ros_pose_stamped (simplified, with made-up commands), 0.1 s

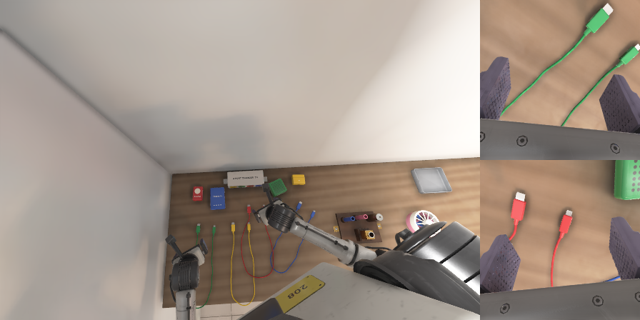R 245 -171 83, 35 -1 -94, 0 -100 1, 94. L 244 170 83, 34 0 -94, 0 -100 0, 94. Base. Head -29 69. Camera 209 -27 896, 32 -17 -93, -48 -88 0
right_pose: {position: {x: 0.2448, y: -0.1705, z: 0.0832}, orientation: {x: 0.984, y: 0.003, z: 0.176, w: 0.003}}
right_gripper: {position: 0.0940}
left_pose: {position: {x: 0.2444, y: 0.1698, z: 0.0834}, orientation: {x: 0.985, y: 0.000, z: 0.175, w: 0.001}}
left_gripper: {position: 0.0940}
base: {forward: 0.0000, left: 0.0000, turn_left: 0.000}
head: {pan: -0.498, tilt: 1.200}

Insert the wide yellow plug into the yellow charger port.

right_pose: {position: {x: 0.2439, y: -0.1703, z: 0.0831}, orientation: {x: 0.985, y: 0.003, z: 0.175, w: 0.002}}
left_pose: {position: {x: 0.2436, y: 0.1700, z: 0.0832}, orientation: {x: 0.985, y: 0.000, z: 0.175, w: 0.000}}
base: {forward: 0.0366, left: -0.0171, turn_left: 0.109}
head: {pan: -0.496, tilt: 1.200}
